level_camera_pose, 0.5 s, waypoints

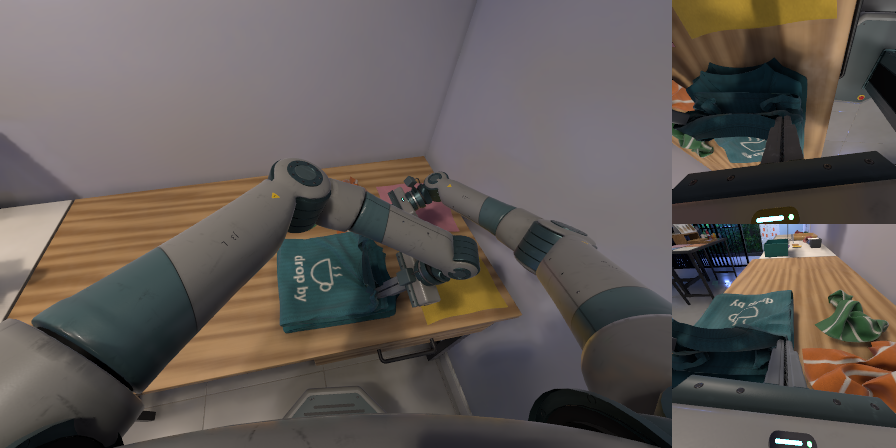R 87 683 515, -84 51 -20, -14 16 98, 3. L 121 679 292, -46 88 10, 19 21 -96, 3. Base. Head -3 52. Camera 1582, 0 79 61, 100 0 0
R522671379416551480486516598003 L530670323454588510519521404003 B500500500 E500500

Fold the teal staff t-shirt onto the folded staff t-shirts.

R522671379416551479486516598018 L531670323454588510519521404018
